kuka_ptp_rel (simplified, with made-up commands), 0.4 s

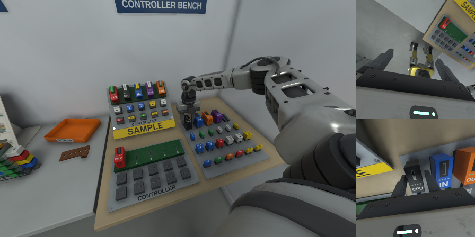R joints 95 53 -118 71 -78 68 33, 507 -397 42, 0 0 -100, -31 -95 0, 46. L joints 158 30 -123 84 -36 106 -136, 364 174 472, 0 0 -100, 0 -100 0, 110. Torso joints 396. Base. Head -36 38. Camera 110 -50 476, 64 -46 -62, -58 -81 0

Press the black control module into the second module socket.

R: PTP_REL {A1 -0.19, A2 -0.11, A3 0.01, A4 -0.20, A5 0.06, A6 -0.10, A7 -0.12}
R: GRIP(6.2)
